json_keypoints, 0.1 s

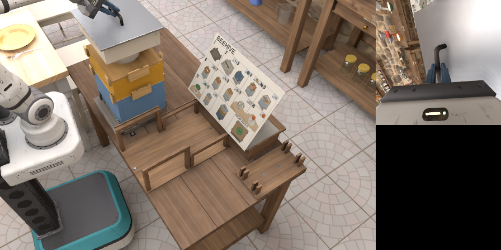R 445 153 542, 69 11 -72, -71 -10 -70, 12. Base. Camera 226 -966 1288, 25 56 -79, 91 -42 0
{"arm": {"points": [362.7, 140.1, 627.5, 456.7, 154.8, 552.7, 434.1, 151.6, 530.5]}, "base": [0.0, 0.0, 0.000]}

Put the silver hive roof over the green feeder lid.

{"arm": {"points": [359.6, 139.3, 599.4, 451.2, 153.7, 522.6, 437.0, 151.8, 508.0]}, "base": [0.1, 0.0, 0.000]}
